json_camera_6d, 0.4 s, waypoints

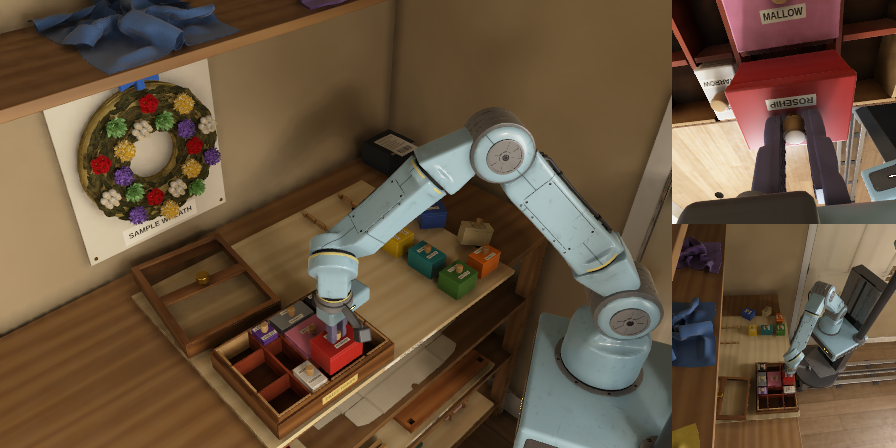R -4 211 1181, 0 79 61, 70 -44 57, 14. Camera 1015, 0 -80 -60
{"arm": {"position": [-0.004, 0.211, 1.181], "rotation": [-0.713, -0.426, 0.557, 0.701, -0.435, 0.565], "gripper": 0.014}}

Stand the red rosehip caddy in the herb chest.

{"arm": {"position": [-0.003, 0.238, 1.201], "rotation": [-0.708, -0.429, 0.562, 0.707, -0.427, 0.564], "gripper": 0.000}}
